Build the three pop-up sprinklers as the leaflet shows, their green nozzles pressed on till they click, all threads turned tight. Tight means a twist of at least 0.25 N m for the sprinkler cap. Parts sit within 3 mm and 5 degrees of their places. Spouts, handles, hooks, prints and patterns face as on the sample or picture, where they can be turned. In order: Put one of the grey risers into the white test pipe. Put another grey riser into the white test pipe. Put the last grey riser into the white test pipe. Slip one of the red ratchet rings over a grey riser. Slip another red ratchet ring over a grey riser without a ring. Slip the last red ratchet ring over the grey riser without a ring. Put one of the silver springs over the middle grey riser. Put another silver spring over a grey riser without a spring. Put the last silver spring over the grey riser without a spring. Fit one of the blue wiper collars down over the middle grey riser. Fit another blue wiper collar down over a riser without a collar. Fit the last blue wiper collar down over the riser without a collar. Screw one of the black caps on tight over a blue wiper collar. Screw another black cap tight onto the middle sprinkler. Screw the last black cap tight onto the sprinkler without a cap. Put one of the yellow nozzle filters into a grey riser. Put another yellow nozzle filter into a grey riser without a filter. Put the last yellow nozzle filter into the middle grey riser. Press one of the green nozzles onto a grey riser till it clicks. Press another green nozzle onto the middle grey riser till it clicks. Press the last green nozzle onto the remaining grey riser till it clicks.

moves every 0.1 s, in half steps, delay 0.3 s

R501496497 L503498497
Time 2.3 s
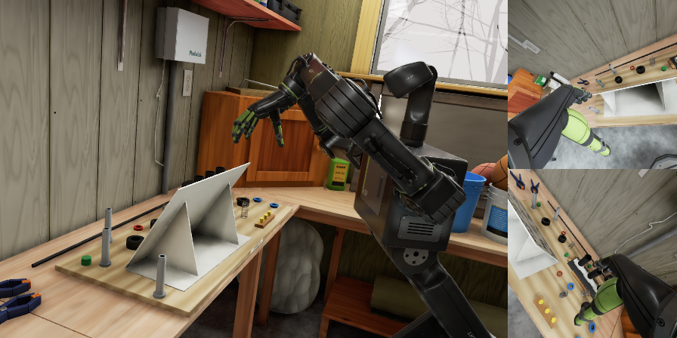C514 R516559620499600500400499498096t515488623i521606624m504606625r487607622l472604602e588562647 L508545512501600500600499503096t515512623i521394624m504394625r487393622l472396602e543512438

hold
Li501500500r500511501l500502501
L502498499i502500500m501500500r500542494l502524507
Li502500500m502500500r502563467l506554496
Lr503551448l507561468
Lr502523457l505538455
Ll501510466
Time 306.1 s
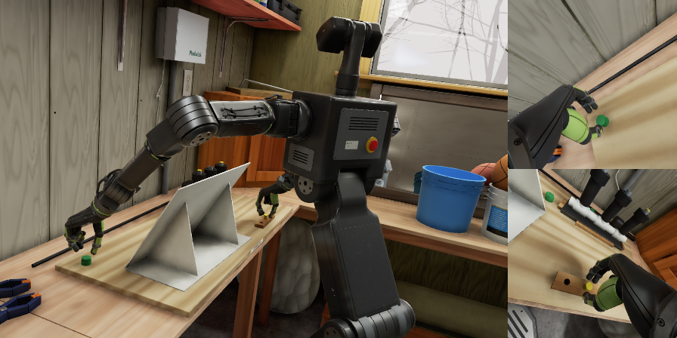C514 R528633619500600500418500557025t515527624i524567625m506567625r490540566l478539560e606569655 L401630503501600500596499472032t514477624i523430626m506430625r490460566l479461560e470530465

Rt500505500i500495500m500495500
hold
Rt500505500i500494500m500495500
Rt500504500i500499500m500495500
Rt500504500m500495500
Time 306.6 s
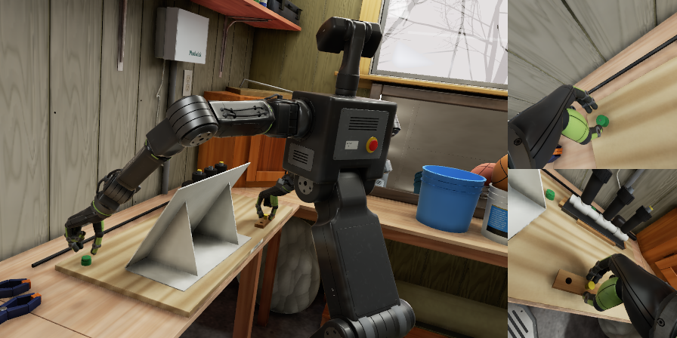C514 R528634619500600500418500557020t515529624i524564626m506565625r490540566l478539560e607570654 L401630503501600500596499472032t514477624i523430626m506430625r490460566l479461560e470530465

Rt500504500m500495500
Rt500504500m500495500
Rt500505500m500495500
Rt500505500m500495500
Rt500503500m500496500
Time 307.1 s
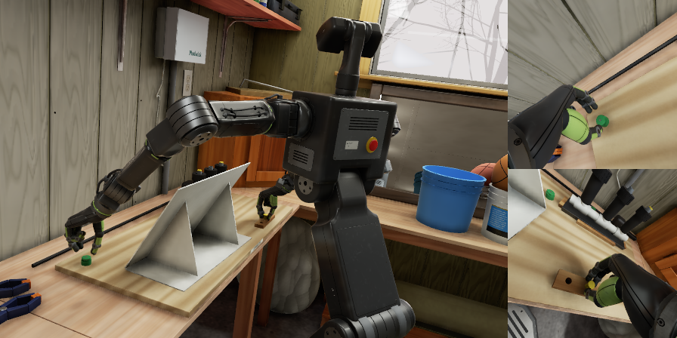C514 R528634619500600500418500557009t515535624i524563626m506557625r490540566l478539560e607570654 L401630503501600500596499472032t514477624i523430626m506430625r490460566l479461560e470530465

Rt500504498i499496499m500499499r500500499l500500499
Rr500501498l501500498
Rt500506498i499495499m500498499r500500497l501500497
Rr500500497
Ri500497500r500500497l500501498
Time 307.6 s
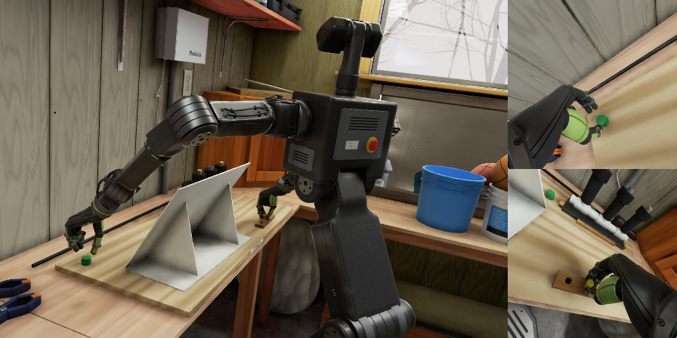C514 R528634619500600500418500557004t515538625i524562626m506552625r490540565l478539559e607570654 L401630503501600500596499472032t514477624i523430626m506430625r490460566l479461560e470530465

Rr500501498
hold
R500496500
R496474501e487486508
R485448506e480472515
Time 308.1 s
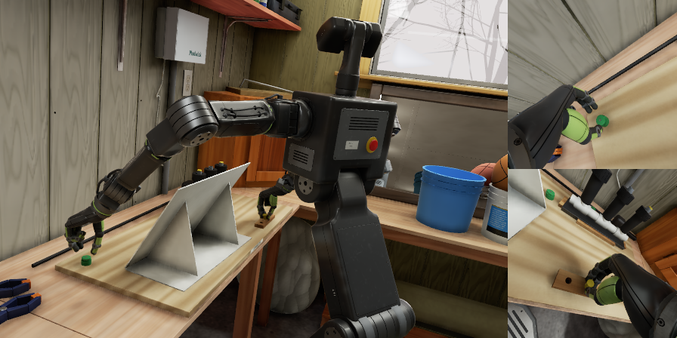C514 R528634619500600500418500557003t515538624i524560626m506551625r490541561l479540556e607570654 L401630503501600500596499472032t514477624i523430626m506430625r490460566l479461560e470530465

R461434518e467464515
R439430529e454460513
R428430536t501505499i499496498l500500499e446456510
R424432535e445456506
R424434537e445458502
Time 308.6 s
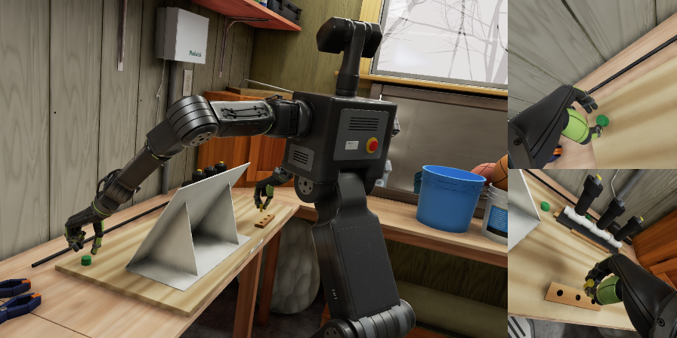C514 R522623622499600500418499557002t515539624i524561626m506550625r490541561l479540556e603565657 L401630503501600500596499472032t514477624i523430626m506430625r490460566l479461560e470530465

R424436537e444460498
R424436537e446460496
R422436537e445460492
R421438539
R421440539
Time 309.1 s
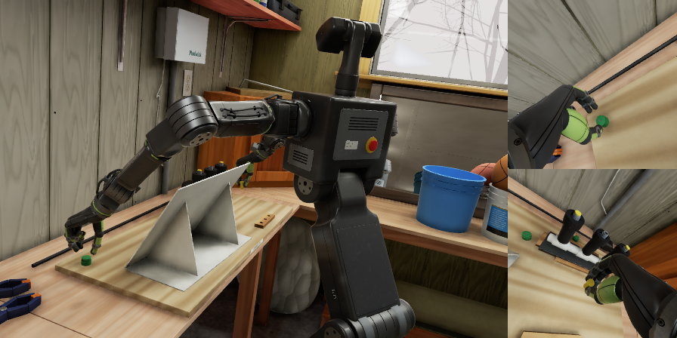C514 R501605632500600500418500557001t515540624i524561626m506550625r490541561l478540555e589554658 L401630503501600500596499472032t514477624i523430626m506430625r490460566l479461560e470530465

R419442538
R422446537
R435458531
R450472523
R474488514t502504499i499495499m500501500
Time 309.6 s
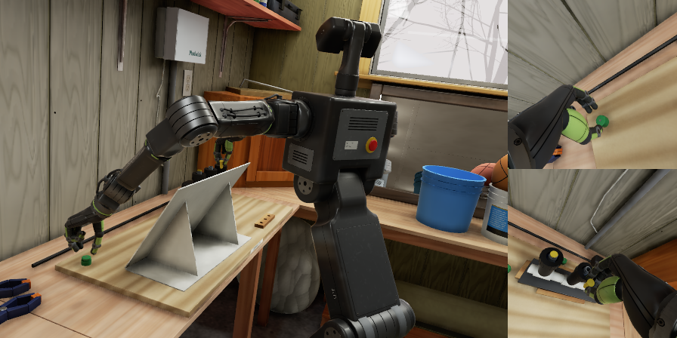C514 R478590642500600500418500557001t515540625i524561626m506550625r490541561l478540555e574544654 L401630503501600500596499472032t514477624i523430626m506430625r490460566l479461560e470530465

R493494505
hold
hold
hold
hold
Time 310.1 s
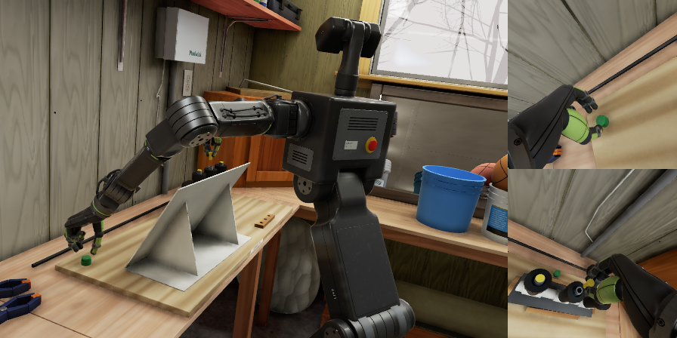C514 R468585647500600500418500557002t515539625i524561626m506551625r490541561l478540555e565540649 L401630503501600500596499472032t514477624i523430626m506430625r490460566l479461560e470530464

hold
R504498499
hold
R504498499
hold
hold
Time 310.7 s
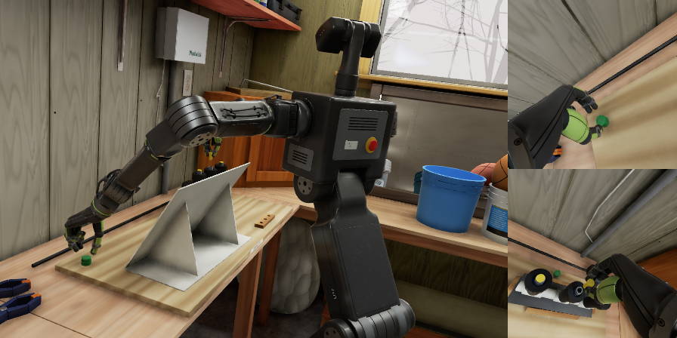C514 R469585647500600500418500557002t515539625i524561626m506551625r490541561l478540555e565540649 L401630503501600500596499472032t514477624i523430626m506430625r490460566l479461560e470530465

R508500499497500508500
R512504500494500513500e524508516
R512514502495502509500
R506520499497500504500
R502524498
R502520500
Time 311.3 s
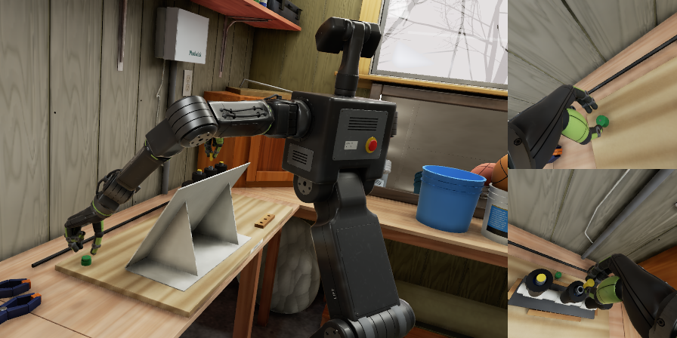C514 R470586647494600498418496557002t515539625i524561626m506551625r490541561l478540555e568541651 L401630503501600500596499472032t514477624i523430626m506430625r490460566l479461560e470530464

R502518498
R502514498
R504506499
hold
hold
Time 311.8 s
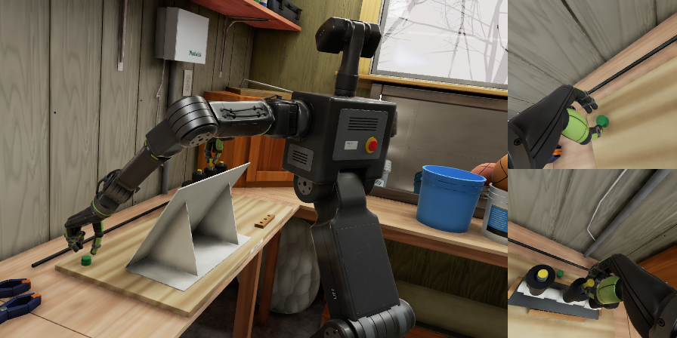C514 R470592646494600497418496557002t515539625i524561626m506551625r490541561l478540555e569545651 L401630503501600500596499472032t514477624i523430626m506430625r490460566l479461560e470530465

R502498500
hold
R502502500
R502506500t502503499i499496499
R504506501t501501500i500499500
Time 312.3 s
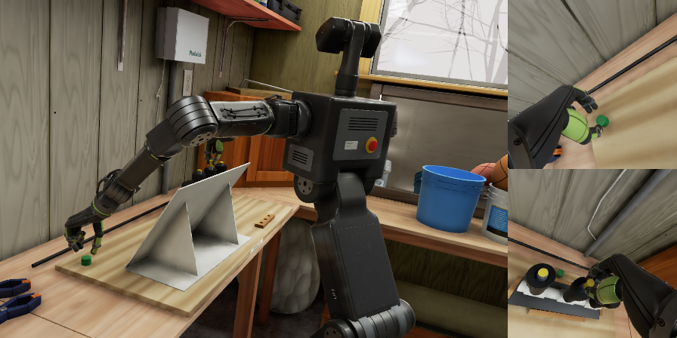C514 R470593647493600497418496557002t515539625i524561626m506551625r490541561l478540555e569545651 L401630503501600500596499472032t514477624i523430626m506430625r490460566l479461560e470530464

Rt500499500i500501500m500501500
R502498498t500497500i500503500m500504500
Rt500495500i500505500m500506500
Rt500490499i500508499m500511500r500500502l500500502
Rt500493500i500503500r500499503l501499503
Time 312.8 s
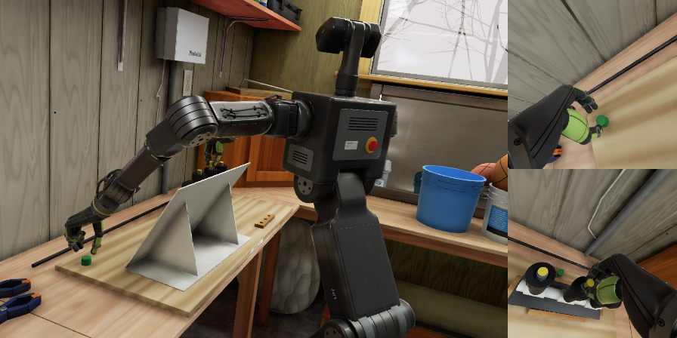C514 R470594647493600497418496557004t516538625i524562626m506552625r490541561l478540555e569546651 L401630503501600500596499472032t514477624i523430626m506430625r490460566l479461560e470530465

Ri500498500m500506501
Rr500500502l501499502
Rr500500502l500500502
Rm500501500r500500502
hold
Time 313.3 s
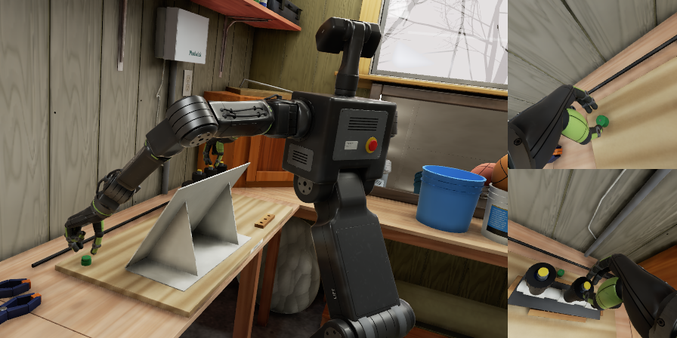C514 R470594647493600497418496557021t515529625i524567626m506563625r490540564l479539558e569546651 L401630503501600500596499472032t514477624i523430626m506430625r490460566l479461560e470530465

hold
L506500499
L509502497
L507504497
L504508499
L502512500
L502516500
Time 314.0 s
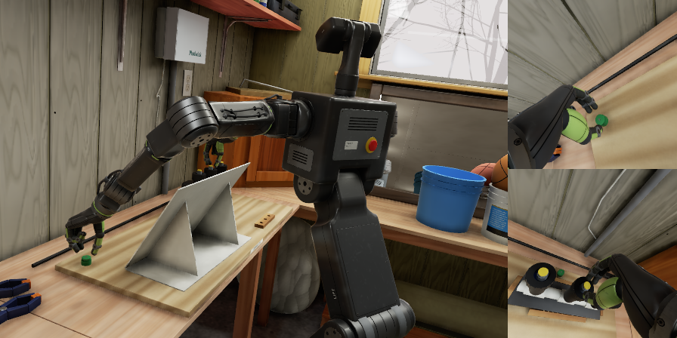C514 R470594647493600497418496557021t515529625i524565626m506565625r490540566l479539559e569546651 L402631503501600500596499472032t514477624i523430626m506430625r490460566l479461560e471530464

L502516500
L502512500
hold
hold
hold
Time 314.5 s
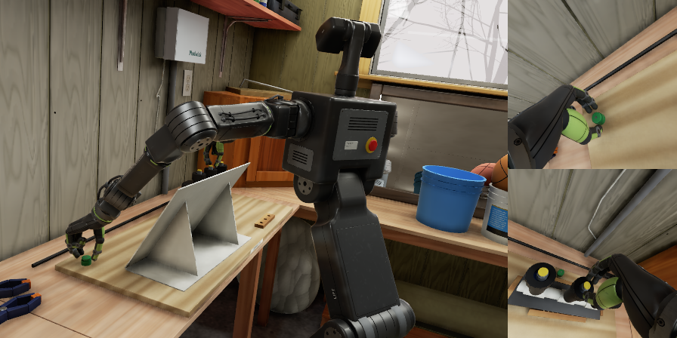C514 R470594647493600497418496557021t515529625i524565626m506565625r490540566l479539559e569546651 L402635503501600500596499472032t514477624i523430626m506430625r490460566l479461560e470533465

Lt501488500i500512500m500512500
Lt501497500i500502500m500501500
Lt501491499i500505499m500504499r500500498l500499498
L502498500t500500499i500503500m500501500r499500500l500499500
Lt500495499i500506499m500506499r500500499l500500499
Lt501490497i499508498m500507498r500500497l500500498
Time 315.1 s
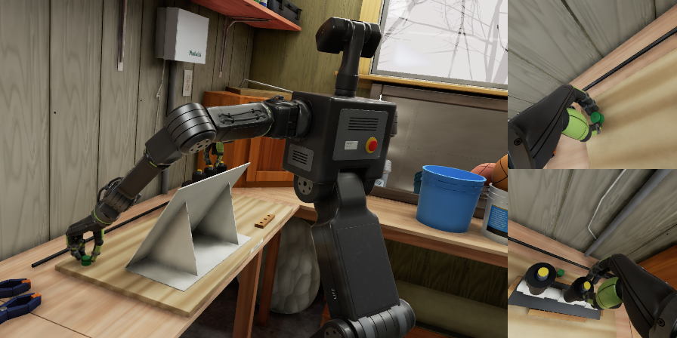C514 R470594647493600497418496557021t515529625i524565626m506565625r490540566l479539559e569546651 L402636503501600500596499472020t515471624i524436626m506436626r490460566l479461560e470534465

Lt501486496i499507498m500507498
Lt501486496m500505498r500500497l501499497
Lr500500497
Lt501489497l501499498
Lt501491498i499505499m500504499r500500497l500500498
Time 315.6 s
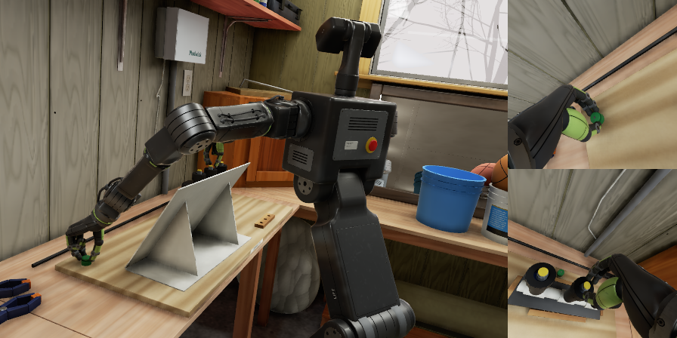C514 R470594647493600497418496557021t515529625i524565626m506565625r490540566l479539559e569546651 L402636503501600500596499472017t515469624i524438625m506438625r490460563l478460557e469534465

Ll500500498
Lr500499497l500500498
R509488505t500492500i500507500m500507500 L507488507500502500500l500499498
R520472515 L515472524500504500500
R540462532502500498500m500506500 L525458548500508500500
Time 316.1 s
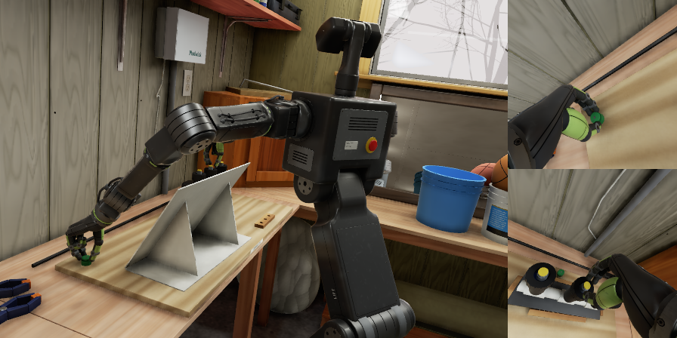C514 R470594647493600497418496557021t515529625i524565626m506565625r490540566l479539559e569546651 L402636503501600500596499472017t515469624i524438626m506437625r490460559l479460553e469534465

R561460550503500496500 L538452570500510500500i499505498m500504498r500499499l500499499
R574464562501500496500e561474536 L544452586500512500500
R577468564501500496500 L547456590500514500500
R577474564503500494500 L545458590500514500500t502489497i499506498m500505498r499499499e493504505
R578480562503500494500 L545460590502514500500e489506508
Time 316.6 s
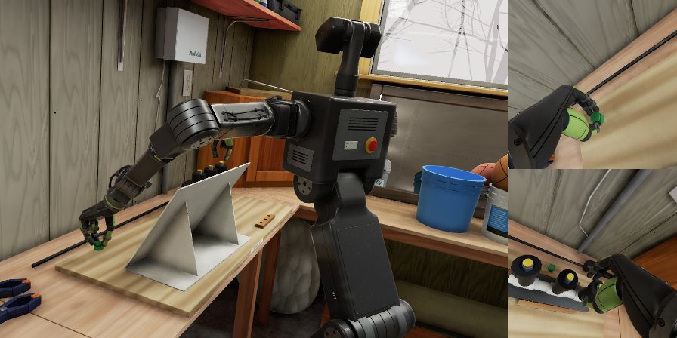C514 R479587655495600499418497557035t515522625i524572626m506572625r490540566l479539559e576543656 L408627515501600500594499466017t515469624i524438626m506437625r490458556l478458551e471531464

R569486555 L545460592502514500500t502487496e479504517
R556498545501500496500 L547460590500512500500m499506498r500499500e470504528
R538504530 L547460592500512500500i499507498e465504533
R516504513 L547462592500514498500e462506539
L545460592500514500500
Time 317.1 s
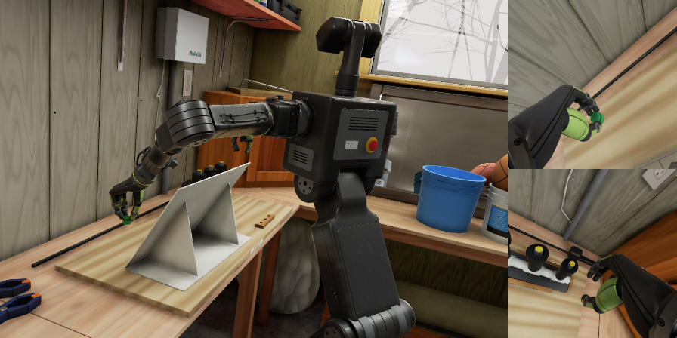C514 R499582671498600500418499557036t515521625i524572626m506572625r490540566l479539559e595539663 L420616540501600500589499454016t516469624i524438625m507437625r490457556l478458551e469532466

R500498500 L545462590500514500500i498507498
L549462590500514500500
L549462592502514500500
L549462592502512500500
L549462592500512498500
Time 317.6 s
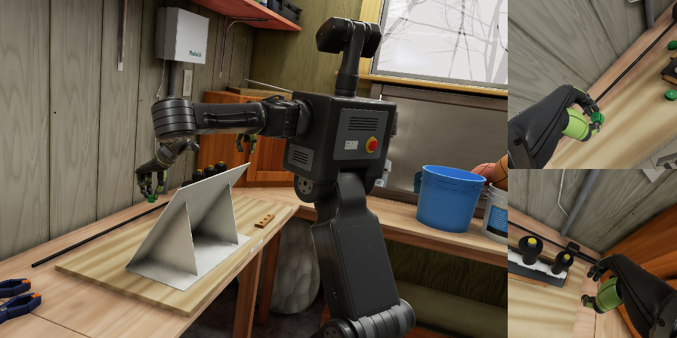C514 R502583674500600500418500557036t515521625i524572626m506572625r490540566l479539559e599539664 L431607565501600499582499443016t516469624i524438625m506438625r490457556l478458551e458532477

R502498500 L547462592500514500500
L547464592500514500500
R502496500 L549466590500514500500e473480599
L549464592500514500500e479474602
R502498500 L547464592502512500500e487476601
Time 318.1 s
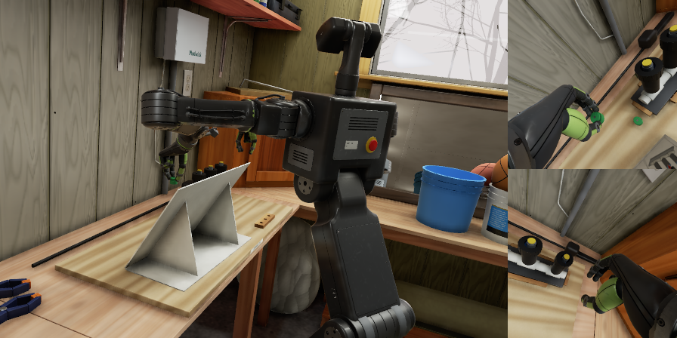C514 R502583675500600500418500557036t515521625i524572626m506572625r490540566l479539559e599539664 L444597590501600500575499434016t516469624i524438625m506438625r490457556l478458551e446530498

L549468592502512500500
L544474584500512500500
L536482570500510500500
L525492546502506500500
L513496518
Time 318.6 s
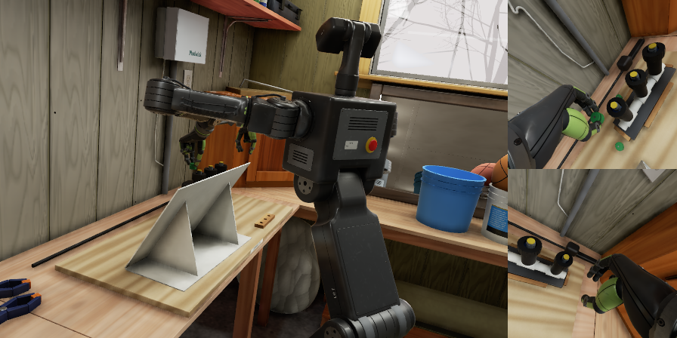C514 R501583675500600500418500557036t515521625i524572626m506572625r490540566l479539559e599539664 L456589615501600500566499425016t516469624i524438625m506438625r490457556l478458551e441525525

hold
L501498496500500500500t500488496m500506497
hold
hold
L504500501502500502500t501492498i499505498m501504498
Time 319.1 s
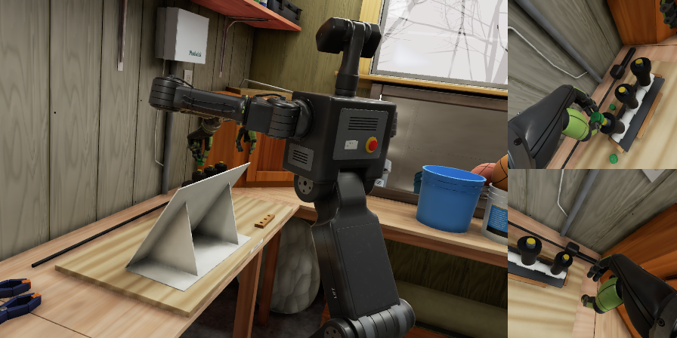C514 R501583675500600500418500557036t515521625i524572626m506572625r490540566l479539559e599538664 L460588623501600500563499423016t516469624i524438625m506438625r490457556l478458551e442523536

L504504499501500506500
L504510499
L502516498i499505499
L502518498
L502514498
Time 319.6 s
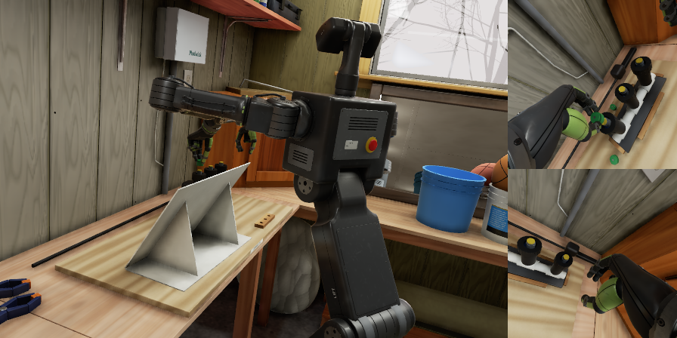C514 R501583675500600500418500557036t515521625i524572626m506572625r490540566l479539559e599539664 L460589623499600500563501422017t515469624i524438625m507437625r490457556l478458551e442524537

L502510498
L502508498
L502508498e501496506
L502506498e501496506
L502508498
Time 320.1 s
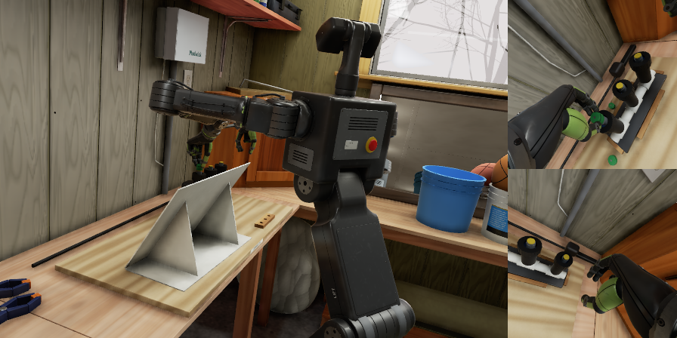C514 R501583675500600500418500557036t515521625i524572626m506572625r490540566l479539559e599539664 L460593623498600500563501423017t515469624i524438625m507437625r490457556l478458551e442526537

L502512498t501489497i499506498m499505498
L503512496t501488497m499506498
R500498500 Lt501487496i499507498
L501510496
Lt502488497
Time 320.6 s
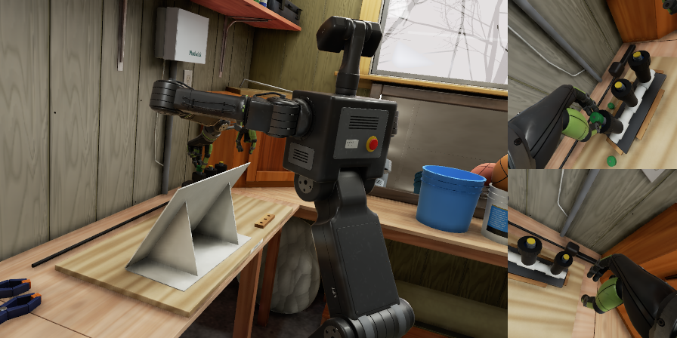C514 R502583675500600500418500557036t515521625i524572626m506572625r490540566l479539559e599538664 L460594624498600501563502422017t515469624i523438625m506437624r490457556l478458551e442526538

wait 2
L501512494t503479493i498510496m500509496
L499512492t504472489i498514495m500513495
L499516492t504471489
L501522492i498514495
L501526492t503473489m499514494
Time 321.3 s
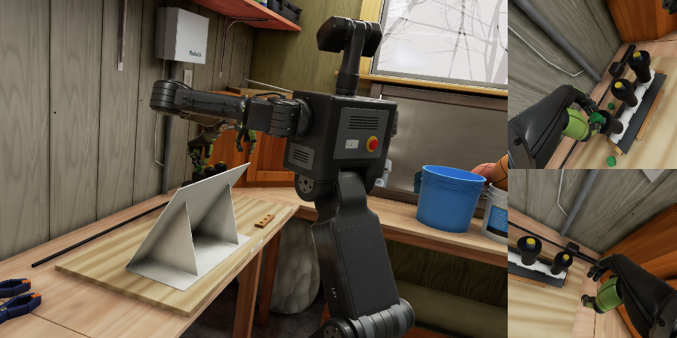C514 R501583675500600500418500557036t515521625i524572626m506572625r490540566l479539559e598538664 L460595624498600501563502422016t515469624i524439625m506437624r490457556l478458551e442526538

L501528490
L501528490
hold
hold
L500528490t504470487i497516494m499516493
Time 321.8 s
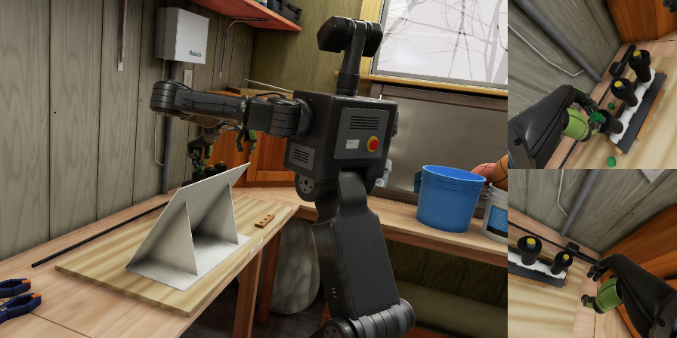C514 R502582675500600500418500557036t515521625i524572626m506572625r490540566l479539559e598538664 L460595623498600502563503422015t515468623i524439625m506437624r490457556l478458551e442527538

L500532490t504469487
hold
L500532490
hold
hold
L499524492
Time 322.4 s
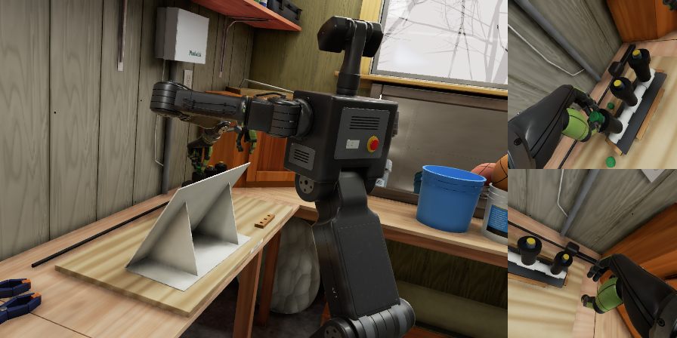C514 R502583675500600500418500557036t515521625i524572626m506572625r490540566l479539559e598538664 L460596623498600502563503422015t515468623i525439625m505437624r490457556l478458551e442527538

L499518494
L501510496
L500504498t503476491i497512496m500512496
L500500500t501492498i499504499m500504499
L500498500t500501500i500499500m500499500
Lt500503500i500497500m500496500
Lt500504500i500495500m500494500
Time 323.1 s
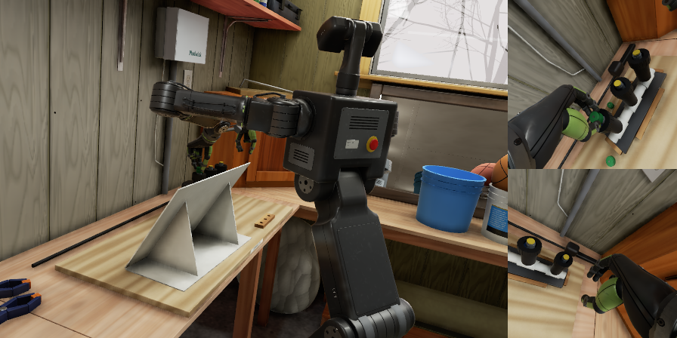C514 R501583675500600500418500557036t515521625i524572626m506572625r490540566l479539559e598538664 L460596623498600501563502422015t515468623i525439625m505438624r490457556l478458551e442527538

Lt500505500i500493500m501493500r500502504l501502503
Lt500505500i499495500m501497500r500501503l501503504
L502492498i499496500m501498500r500502507l500501504
R502494498500492500500 L503474496r500500504l500501502
R502490500500484500500 L501458490t500501501m500499501r500500504l500500502
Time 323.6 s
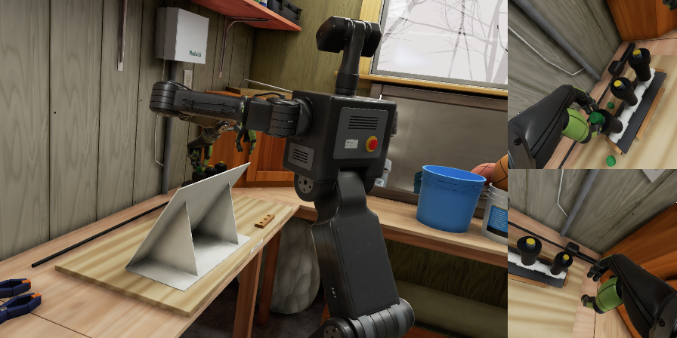C514 R501583675500600500418500557036t515521625i524572626m506572625r490540566l479539559e599538664 L460596624498600500563501422026t515473624i525434625m505432625r490457557l478458551e442527538

R502488500500476502500 L494464461r500500502
R502488500500468502500 L486480429r500500502l500500502
R502488498500464500500 L482514418498500498500r500500502e498506419
R502488498500464500500 L483544425l500500502e501514427
R502490500500466502500 L487566439r500501501
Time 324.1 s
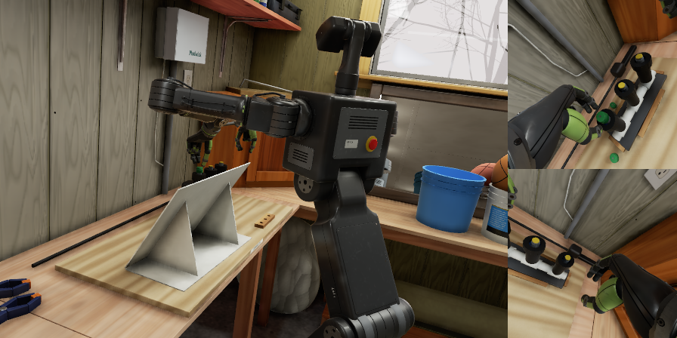C514 R501581675500600500412500547036t515521625i524572626m506572625r490540566l479539559e600538664 L459590620498600500563501422033t515477624i524430625m506429625r490459564l478460556e441525533

R504496503500466500500 L491578454r500501501l501500501
R506502503500464500500 L495586467
R504506501500464502500 L498590475500500498500
R504508501500466500500 L501592482l500501501
R502508498502466500500 L501586490e499530522
